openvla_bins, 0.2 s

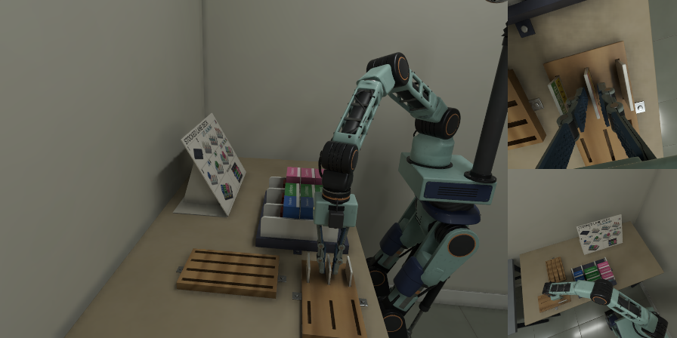R 186 237 905, -2 94 34, 99 6 -10, 19. Base. Camera 570, 2 -94 -35

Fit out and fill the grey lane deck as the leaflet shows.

128 128 128 128 128 128 1 128 128 128
